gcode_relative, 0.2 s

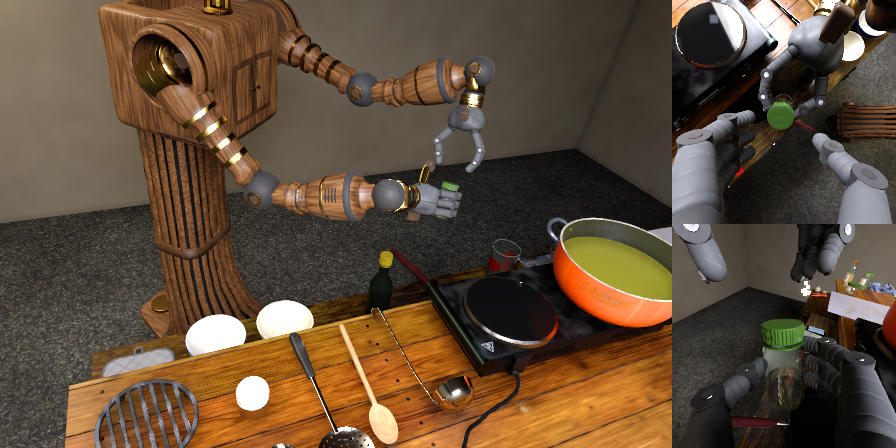R 741 1 175, 45 81 -37, 89 -40 21, 38, tips 0 -28 144, 23 26 146, 0 28 146, -23 27 146. L 737 53 264, 3 -43 -90, -100 4 -5, 66, tips 0 43 145, 23 -41 147, 0 -41 147, -23 -41 147. Camera 856 -1101 844, -29 76 -59, 91 41 8

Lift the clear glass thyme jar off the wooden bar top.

T1 G91 G1 X0.8 Y4.9 Z0.4 A-0.7 B0.0 C0.2 S23.1
T2 G91 G1 X0.0 Y0.0 Z0.0 A0.0 B0.0 C0.0 S66.2
